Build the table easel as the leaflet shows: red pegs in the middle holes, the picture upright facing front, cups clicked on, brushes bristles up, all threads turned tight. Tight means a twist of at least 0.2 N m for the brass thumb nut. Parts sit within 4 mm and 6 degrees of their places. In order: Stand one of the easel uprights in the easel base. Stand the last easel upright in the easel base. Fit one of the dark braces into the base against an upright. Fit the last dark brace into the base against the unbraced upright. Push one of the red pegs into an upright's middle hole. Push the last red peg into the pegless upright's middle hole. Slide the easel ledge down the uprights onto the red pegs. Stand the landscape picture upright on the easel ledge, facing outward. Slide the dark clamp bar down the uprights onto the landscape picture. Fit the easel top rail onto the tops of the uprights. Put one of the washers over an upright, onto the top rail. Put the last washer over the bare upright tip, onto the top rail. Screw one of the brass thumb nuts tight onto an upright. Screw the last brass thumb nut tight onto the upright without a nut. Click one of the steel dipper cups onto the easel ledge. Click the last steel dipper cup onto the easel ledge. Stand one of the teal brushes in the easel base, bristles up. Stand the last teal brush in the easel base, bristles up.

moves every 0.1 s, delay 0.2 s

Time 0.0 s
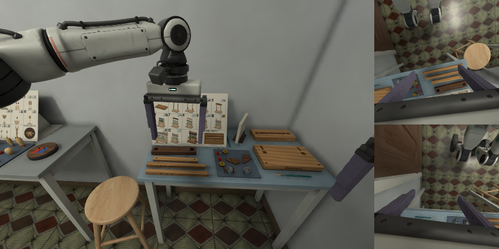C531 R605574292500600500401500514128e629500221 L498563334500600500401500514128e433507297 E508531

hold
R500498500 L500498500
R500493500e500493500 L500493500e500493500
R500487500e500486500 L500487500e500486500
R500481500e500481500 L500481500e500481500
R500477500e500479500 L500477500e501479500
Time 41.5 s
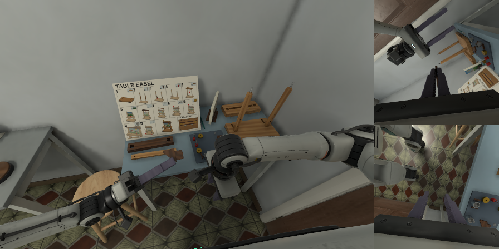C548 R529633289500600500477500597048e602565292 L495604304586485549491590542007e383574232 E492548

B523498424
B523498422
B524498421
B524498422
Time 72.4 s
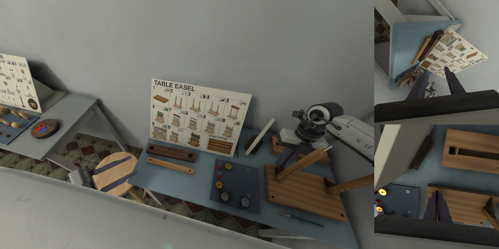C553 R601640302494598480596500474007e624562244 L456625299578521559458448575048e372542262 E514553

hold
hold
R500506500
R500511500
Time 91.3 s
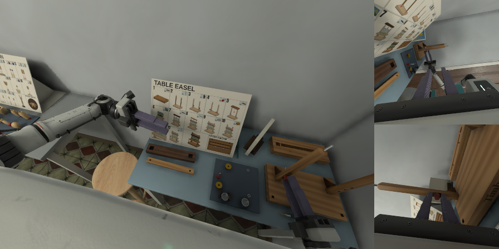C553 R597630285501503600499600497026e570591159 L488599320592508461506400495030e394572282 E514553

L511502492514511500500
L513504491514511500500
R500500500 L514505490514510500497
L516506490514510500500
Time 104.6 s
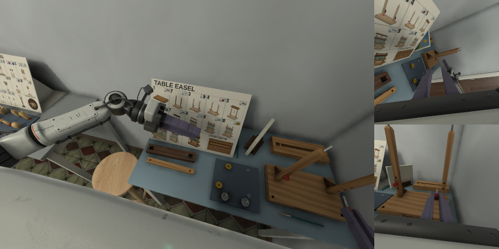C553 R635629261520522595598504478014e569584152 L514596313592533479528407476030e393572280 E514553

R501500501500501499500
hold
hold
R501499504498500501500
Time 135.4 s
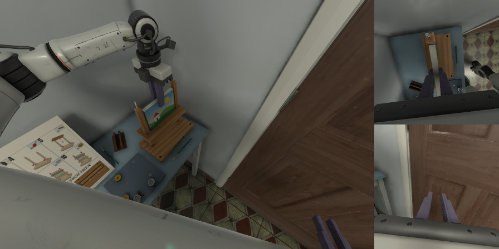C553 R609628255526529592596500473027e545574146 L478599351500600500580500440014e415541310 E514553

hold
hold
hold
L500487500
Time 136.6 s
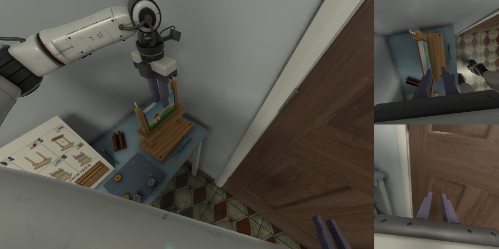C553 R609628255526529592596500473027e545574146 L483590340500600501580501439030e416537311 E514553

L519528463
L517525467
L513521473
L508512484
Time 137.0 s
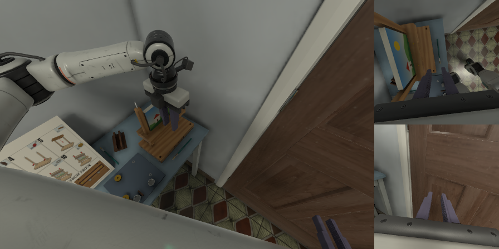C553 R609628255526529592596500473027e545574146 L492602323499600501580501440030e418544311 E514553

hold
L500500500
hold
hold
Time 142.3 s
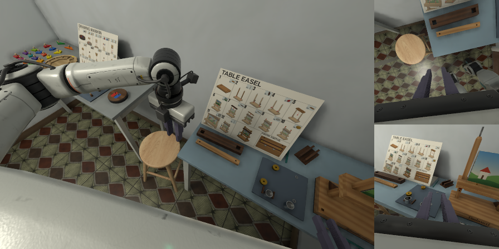C553 R609628255526529592596500473027e545574146 L494606317500600500580500440030e420547311 E514553

E432500
E403500
E390500
E396500
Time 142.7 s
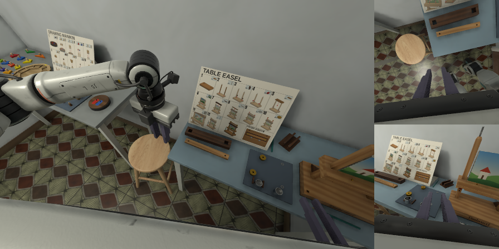C553 R603628274508529595600500491027e559574154 L479606314500600500589500455030e406547294 E504553

E420500
hold
hold
hold
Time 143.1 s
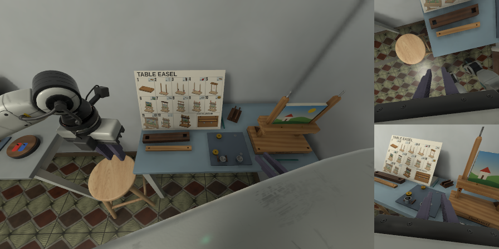C553 R575628310468529590594500533027e585574183 L446606296500600500600500496030e388547248 E480553

hold
hold
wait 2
R496496500500495503500
R492493501501490507500
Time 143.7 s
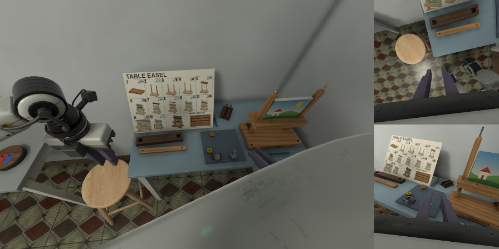C553 R572628313465529589593500537027e587574187 L443606293500600500600500500030e387547243 E477553

R487493502501486509500
R480493503501484509504
R474494504500483508500
R470495506500482507510
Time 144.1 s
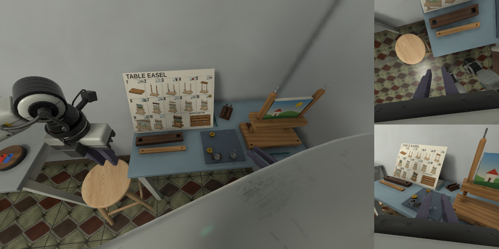C553 R568625313451524584587507549027e593575191 L443606293500600500600500500030e387547243 E477553

R466497507500482505500
R463498508500482504516
R461499509499482503500
R460499509499482501507
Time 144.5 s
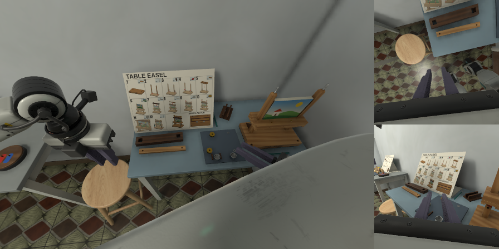C553 R555623316428517567569515571037e605579203 L443606293500600500600500500030e387547243 E477553

R457500509499481499500
R455502510499481498505
R455503511499482497500
R456503510499482495507
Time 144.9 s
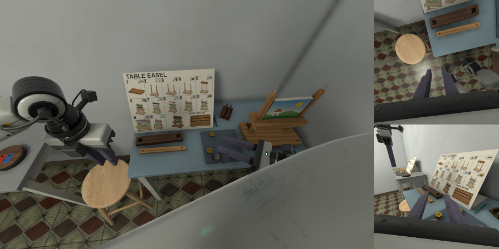C553 R537623320411516543546518587050e613585223 L443606293500600500600500500030e387547243 E477553

R455504510500482493500
R455505512500483492500
R457506512500484490500
R460507511501485488500
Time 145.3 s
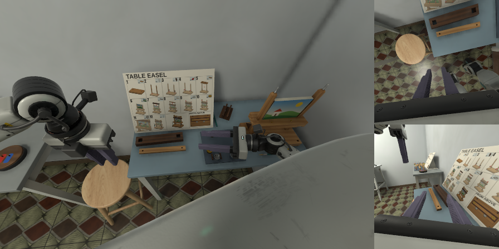C553 R516624325404522517520516597062e614589249 L443606293500600500600500500030e387547243 E477553

R460507511501487487500
R460508511502488486500
R463509511502489485500
R467509510503490484500
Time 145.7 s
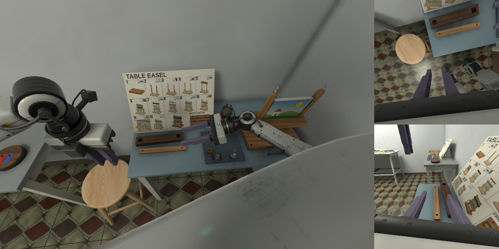C553 R498627330408538495500514599062e606590275 L443606293500600500600500500030e387547243 E477553

R470509510504491484500
R472510510504493483500
R476510510505495482500
R480510509505496482500
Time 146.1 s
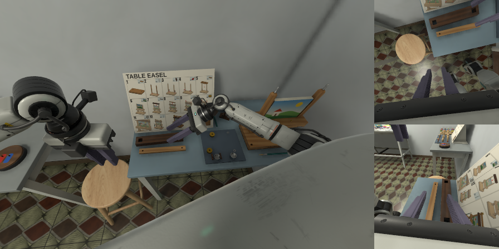C553 R483632335421559482487512598062e589587294 L443606293500600500600500500030e387547243 E477553

R484511508506498482500
R486512508507499482500
R490511507507500483500
R494511505507501483500
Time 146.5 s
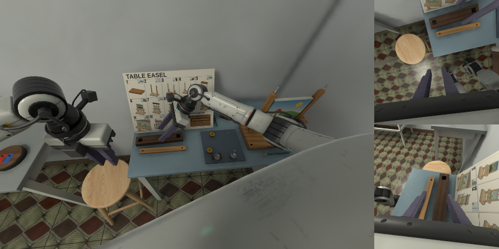C553 R473637339441579483483509598062e573582305 L443606293500600500600500500030e388547243 E477553

R498511504507502485500
R500509503507503488500
R501505502504502493500
hold
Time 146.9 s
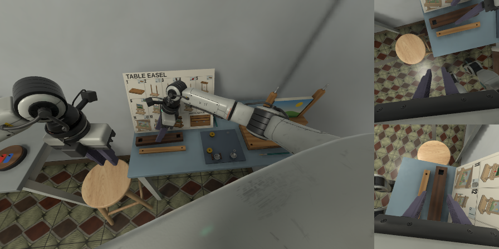C553 R470642342463593492486503599062e561577310 L443606293500600500600500500030e388547243 E477553

hold
R500500499500500500500
hold
R500502500
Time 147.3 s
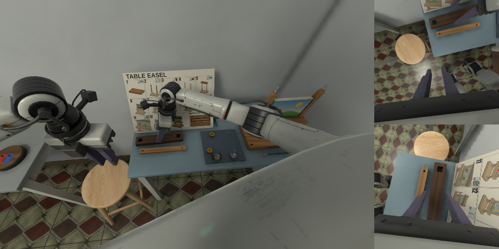C553 R471643342469595496488500599062e558577310 L443606293500600500600500500030e387547243 E477553

R500510500
R500518500
R499521500
R500519500
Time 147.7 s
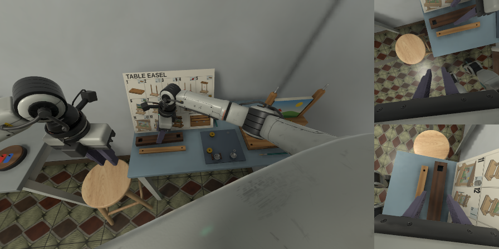C553 R471646342469595496488500599062e558577310 L443606293500600500600500500030e387547243 E477553

R500511500
hold
hold
R500500500500500500460
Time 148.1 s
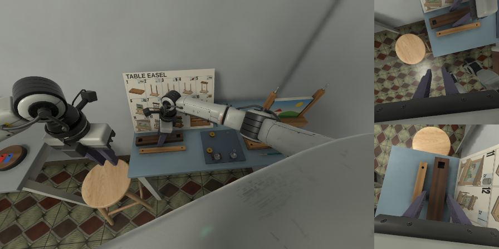C553 R470652342469595496488500599062e556579308 L443606293500600500600500500030e387547243 E477553

R500500500500500500460
R500500500500500500460
hold
R500500500500500500460
R500500500500500500490
R500500500500500500490
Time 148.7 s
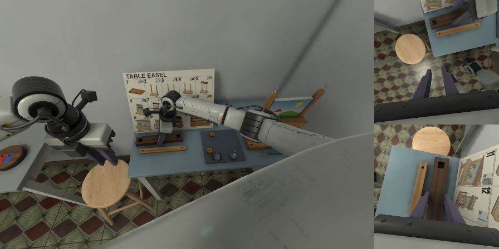C553 R470652342469595496488500599044e556579308 L443606293500600500600500500030e387547243 E477553

R500500500500500500490
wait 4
R500486500e502499501
R501472499
R508462495
R517456490
R527457487500501500500
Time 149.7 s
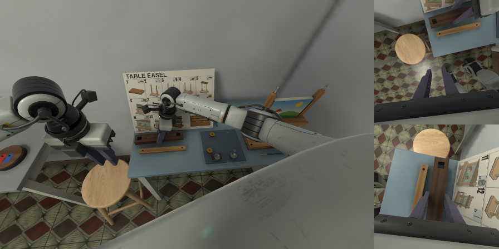C553 R471646342469595496488500599044e558578309 L443606293500600500600500500030e387547243 E477553

R534461486
R539464486
R542467488
R544470490
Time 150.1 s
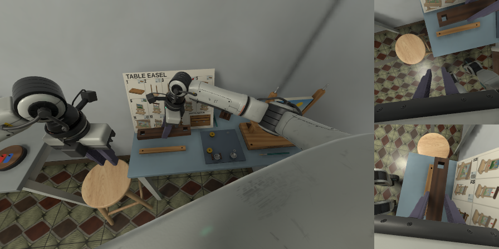C553 R482628337469595498489499599044e572574311 L443606293500600500600500500030e387547243 E477553

R546471492
R548472494e540486490
R548474495e540484487
R549476497499501499500
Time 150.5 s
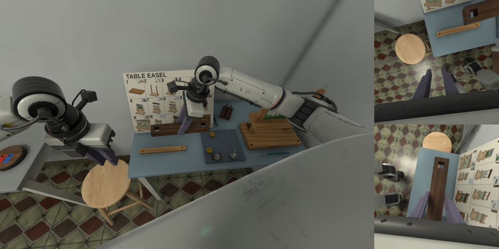C553 R501614332469595498489499599044e591568310 L443606293500600500600500500030e387547243 E477553

R550476498
R550477499
R550478500
R550479501
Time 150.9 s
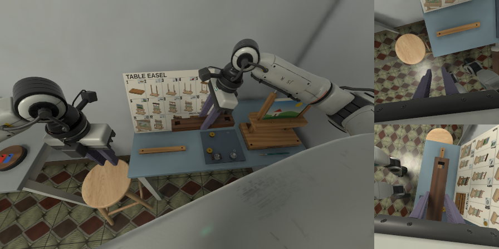C553 R523603330469595498490499600044e609559302 L443607293500600500600500500030e387547243 E477553

R551479502
R551480503
R551481503
R551481504
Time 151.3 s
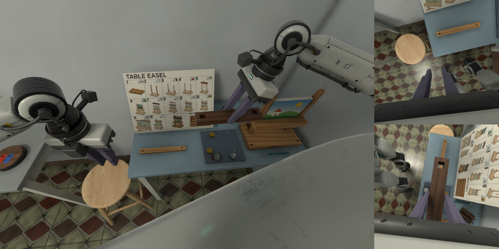C553 R545594331469595497490500599044e626543290 L443607293500600500600500500030e387547243 E477553

R551481506500501500500e511457468
R551482506e506467472
R552483507e503475477
R552484508e501482484
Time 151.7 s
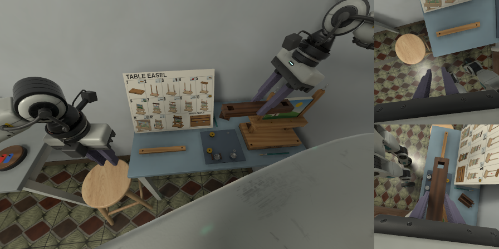C553 R568585332469595497490500600044e634521275 L443606293500600500600500500030e387547243 E477553

R551484510
R551485511
R549485513500501499500
R542487517
